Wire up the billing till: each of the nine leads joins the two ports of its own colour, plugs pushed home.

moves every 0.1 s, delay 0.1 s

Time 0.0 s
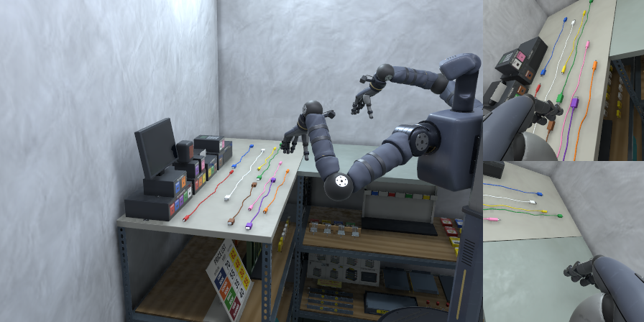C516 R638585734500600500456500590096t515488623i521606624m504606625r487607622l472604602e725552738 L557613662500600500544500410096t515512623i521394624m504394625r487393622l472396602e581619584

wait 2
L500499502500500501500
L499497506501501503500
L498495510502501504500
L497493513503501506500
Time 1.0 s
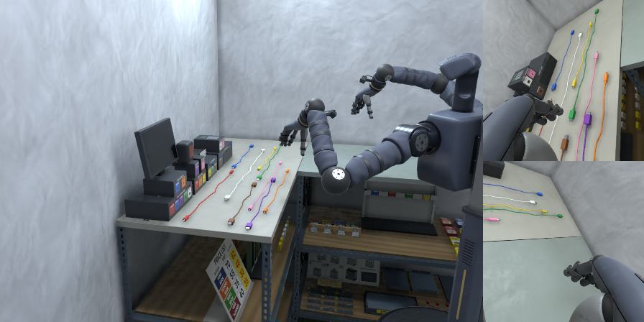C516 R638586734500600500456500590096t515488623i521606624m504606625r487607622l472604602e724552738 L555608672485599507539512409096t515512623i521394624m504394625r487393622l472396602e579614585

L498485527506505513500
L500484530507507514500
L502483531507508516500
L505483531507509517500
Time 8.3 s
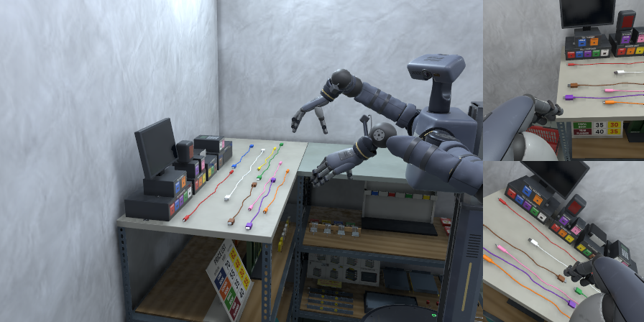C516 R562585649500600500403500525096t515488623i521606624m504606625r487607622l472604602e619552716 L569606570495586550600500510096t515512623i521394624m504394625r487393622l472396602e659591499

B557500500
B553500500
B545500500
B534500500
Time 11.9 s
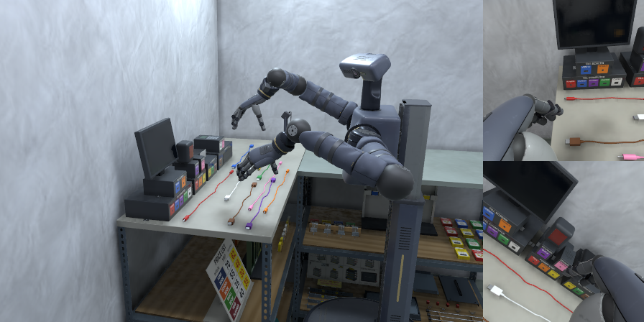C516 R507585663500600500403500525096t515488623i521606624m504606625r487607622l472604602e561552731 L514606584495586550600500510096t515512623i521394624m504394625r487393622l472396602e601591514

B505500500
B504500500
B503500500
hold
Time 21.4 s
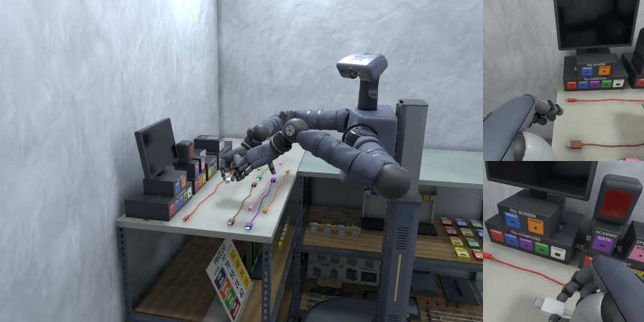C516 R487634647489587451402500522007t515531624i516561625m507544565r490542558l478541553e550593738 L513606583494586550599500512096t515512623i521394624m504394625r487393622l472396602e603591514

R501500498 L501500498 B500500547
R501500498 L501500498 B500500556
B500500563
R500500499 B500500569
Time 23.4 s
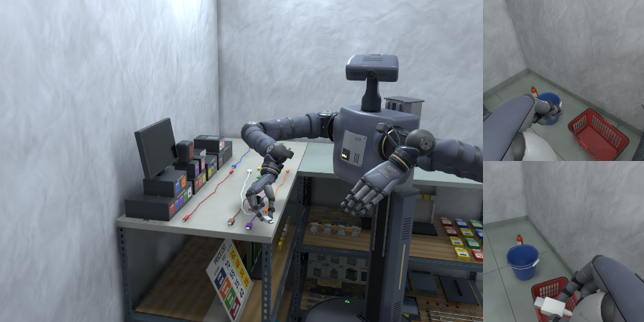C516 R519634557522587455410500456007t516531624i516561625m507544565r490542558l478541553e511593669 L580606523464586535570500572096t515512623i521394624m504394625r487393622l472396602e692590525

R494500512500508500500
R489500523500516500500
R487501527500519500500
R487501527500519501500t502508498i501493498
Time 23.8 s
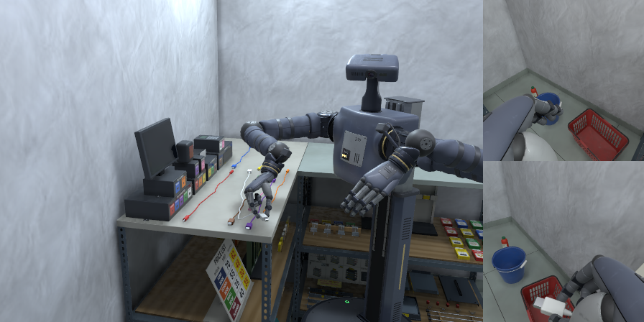C516 R516634564515587452405500470007t516531624i516561625m507544565r490542558l478541553e511593672 L580606523464586535570500572096t515512623i521394624m504394625r487393622l472396602e692590525

R488501526500519501500t502509498i501492498m500501499r500501499l500501499
R487501525501519500500t502510497i501490497
R487501525501519500500t501512496i501489496m500501498r500501498
R487501526500519500500t500510497i501490497l500500499
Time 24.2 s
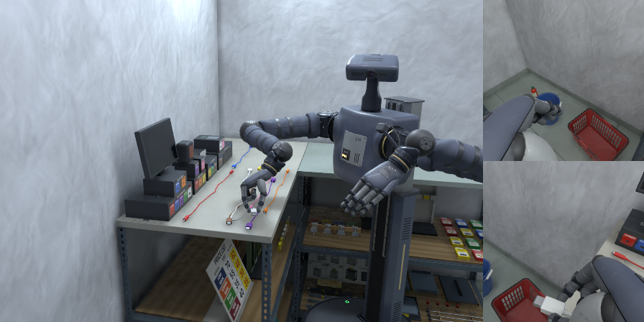C516 R509634575500587450400500500006t517531624i516561625m507545564r490543557l478542552e510593676 L580606523464586535570500572096t515512623i521394624m504394625r487393622l472396602e692590525

R488501526500519500500t500508498i501492498
R487501525501519500500t500509497i501490497
R487501525501519500500t500511497i502488496
R488501525501519500500t500509498i502490497e499487502
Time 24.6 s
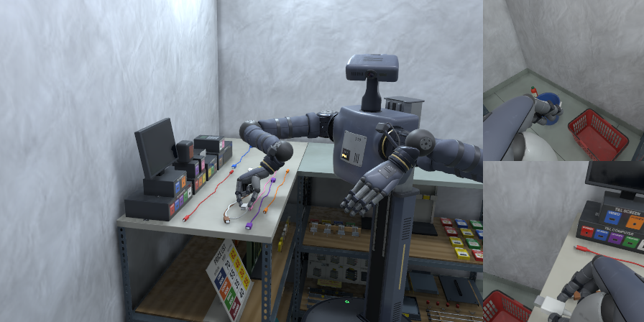C516 R502635588484587453405500532007t517531624i515561625m507545563r490543556l478541551e509594679 L580606523464586535570500572096t515512623i521394624m504394625r487393622l472396602e692590525

R488501525501519501500t500505499i501494498e499477500
R487500524501519501500t500506498m500499501r500500501e500475500
R487500524501519500500t500506498l501500501e501476499
R487500525501519500500m500499502e501478501
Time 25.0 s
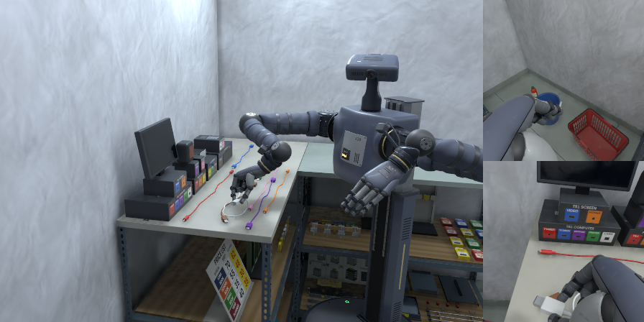C516 R497635598471587459417499555007t517531624i516561625m507545563r490543556l478541551e509586679 L580606523464586535570500572096t515512623i521394624m504394625r487393622l472396602e692590525

R486500524500519500500t500507498i501493498m500500501e502478500
R486501525500519500500t500506499i501494499e503478499
R487501525501519500500i501494498r500499500e503480499
R487500524501519500500t499505499r500499501e504480497
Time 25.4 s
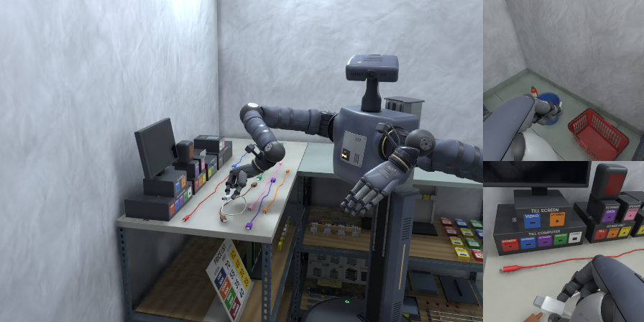C516 R489635611459587471439498579007t517531624i516561626m507544564r490543557l478541552e510574679 L580606523464586535570500572096t515512623i521394624m504394625r487393622l472396602e692591525

R487501523500519499500m500500501e505479496
R486501524500519499500t500507498e505481497
R486500524501519500500t500506499e504486497
R486500524501519500500
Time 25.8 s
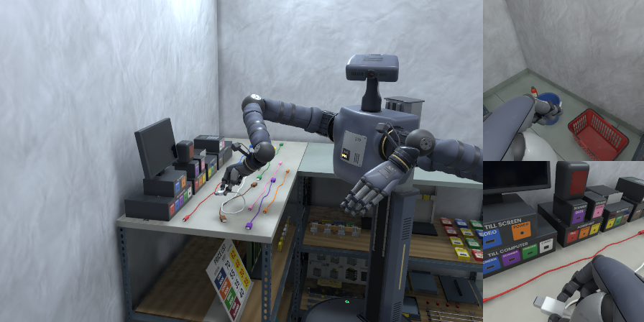C516 R483636622453587484465498594007t516531624i516561625m507544565r490542558l478541552e512566678 L580606523464586535570500572096t515512623i521394624m504394625r487393622l472396602e692590525

R486501524501519500500
R486502525501519500500e500499503
R486502523500519500500e502494499
R486504520500519500500
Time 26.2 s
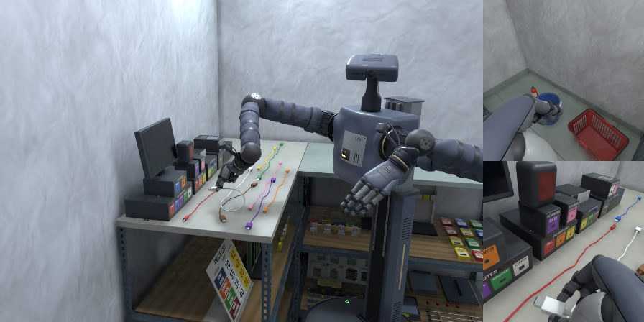C516 R477636632451587497490498600007t516531624i516561625m507544565r490542558l478541552e512566679 L580606523464586535570500572096t515512623i521394624m504394625r487393622l472396602e692590525

R486510515501519500500
R484516511501519500500
R480519507500517500500
R477519505500514500500t500507498
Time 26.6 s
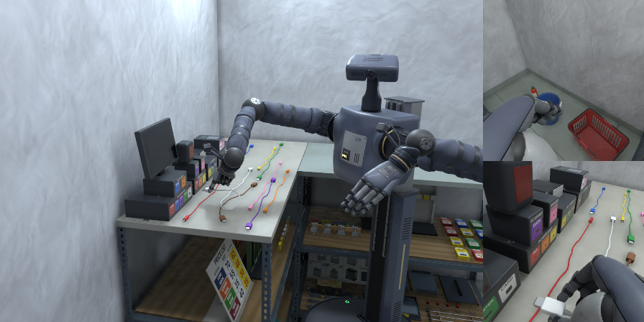C516 R469642639453587514523497597007t516531624i516561625m507544565r490542558l478541552e511573675 L580606523464586535570500572096t515512623i521394624m504394625r487393622l472396602e692591525

R477512505500508500500t500508497i501492498m500500499r500500499
R480505505t500510497i501491497r500501499
R488501503t500508498i501492498m500501498r500501498l500500499
Rt500506498i501493498
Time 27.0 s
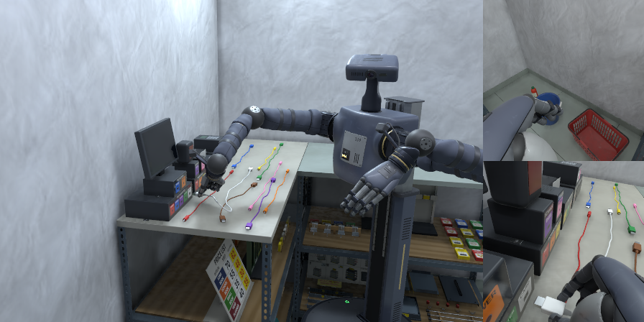C516 R461646641454587517530497595006t516531624i515561625m507544564r490543557l478541552e511578672 L580606523464586535570500572096t515512623i521394624m504394625r487393622l472396602e692591525

Rt500505499i501494499r499500500
Rm500499501r500500501l500500501
hold
hold
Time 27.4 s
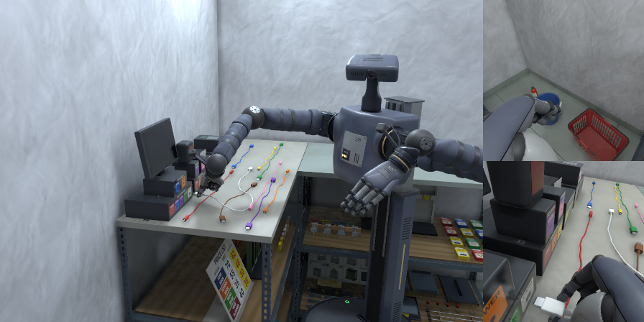C516 R461646641454587517529497596007t516531624i516561626m507544564r490543557l478541552e511578671 L580606523464586535570500572096t515512623i521394624m504394625r487393622l472396602e692591525

hold
R501500500
hold
hold
hold
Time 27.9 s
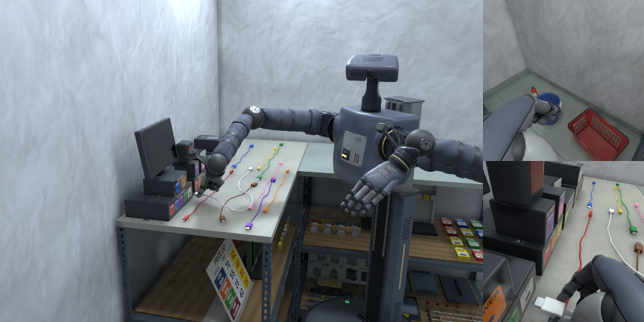C516 R461646641454587517529497596007t516531624i516561626m507544564r490543557l478541552e511578671 L580606523464586535570500572096t515512623i521394624m504394625r487393622l472396602e692591525

R498501503500501500500
R496502506
R496502505500501500500
R496500503
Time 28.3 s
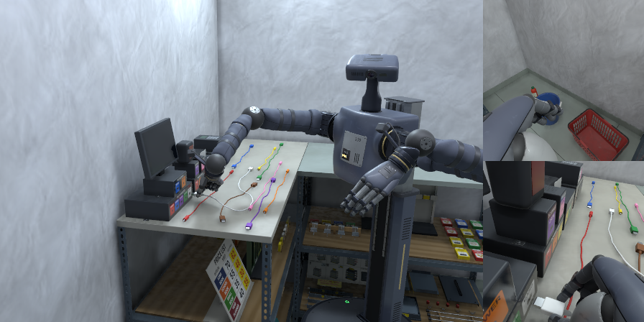C516 R460647642454587517531497595007t516531624i516561626m507544564r490543557l478541552e511578672 L580606523464586535570500572096t515512623i521394624m504394625r487393622l472396602e692591525

hold
hold
R500500500
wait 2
R499500500499500501500
R498500500
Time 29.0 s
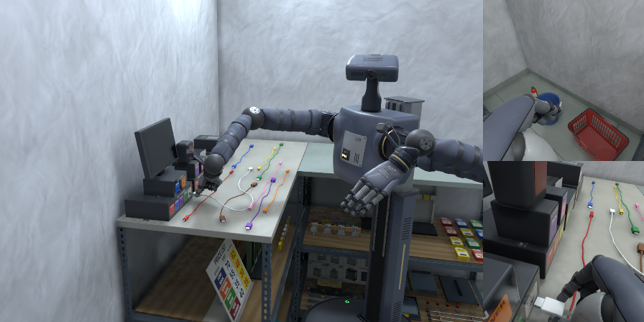C516 R459647643454587518531497595007t516531624i516561626m507544564r490543557l478541552e511578672 L580606523464586535570500572096t515512623i521394624m504394625r487393622l472396602e692591525

R497500501
R496500502
R495500502
R495500501
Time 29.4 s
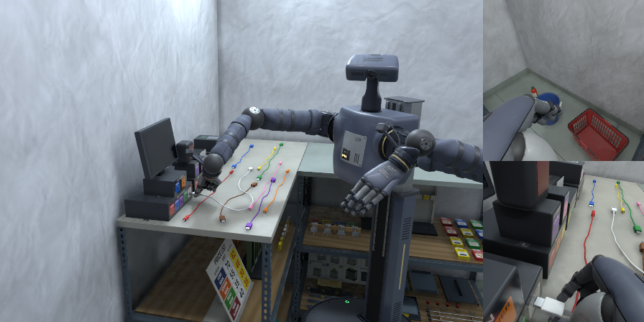C516 R458647643453587517531498595007t516531624i516561626m507544564r490543557l478541552e511579672 L580606523464586535570500572096t515512623i521394624m504394625r487393622l472396602e692591525

Rt501507498i501493498m500500501r500499500
Rt501508498i501492497
R498500502t502510498i502490497m500501499r500500499l501500499
Rt502511497i502489496
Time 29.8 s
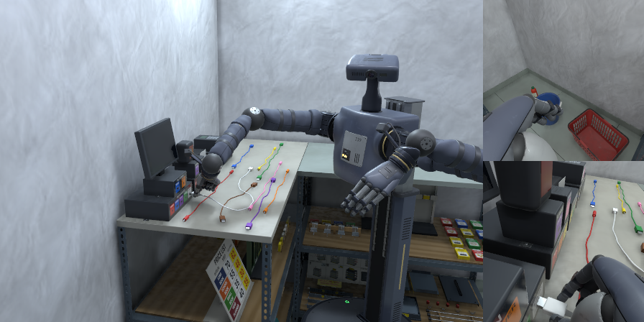C516 R457647643453587517531498595006t514531624i515561626m507544565r490542558l478541552e511579672 L580606523464586535570500572096t515512623i521394624m504394625r487393622l472396602e692591525

Rt503512496i502488496
R498500501t504517495i503483494
Rt505527489i505474488
R498500500t506531486i506469485
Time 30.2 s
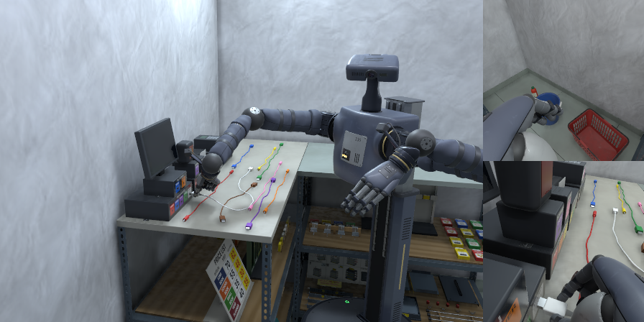C516 R457646643453587517531498595006t514532624i516560625m507545563r490543557l479541551e511579672 L580606523464586535570500572096t515512623i521394624m504394625r487393622l472396602e692591525

R498501501t505531486
R498501503i506468484
R496501503r500501499
R493501503500500501500t506530486
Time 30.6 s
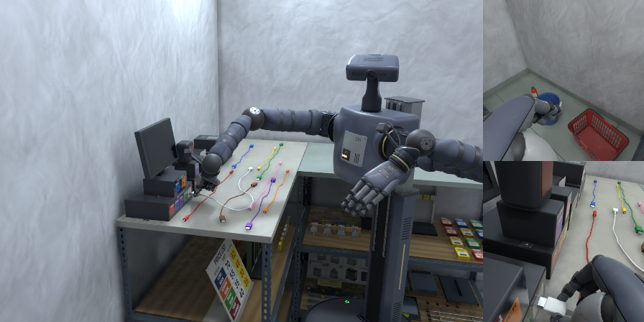C516 R457647643453587517531498595005t514533623i516560625m507545563r490543557l479541551e511579672 L580606523464586535570500572096t515512623i521394624m504394625r487393622l472396602e692591525

R491501502
R490502502
R489502502
R487503502
